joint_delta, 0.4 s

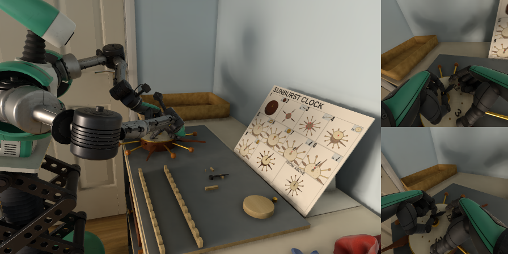R joints 99 54 -99 106 125 -30 11, 500 -18 67, -37 64 -67, 86 51 1, 66, tips 16 -9 123, 15 99 125, 7 43 74, -9 40 66, -21 40 60. L joints 118 25 -107 123 55 -91 151, 488 5 72, 28 -29 -91, -74 -67 -1, 1, tips 17 -35 105, 18 -57 108, 7 -45 62, -10 -42 56, -22 -41 51. Torso joints 163. Base. Camera 291 -984 457, 30 89 -34, 95 -30 3

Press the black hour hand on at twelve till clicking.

R500497495499497498504485t496502500i498492502m500500500r500500500l500500500 L495494500495500493510499t504479486i505521484m500500500r500500500l501500501 B500500500
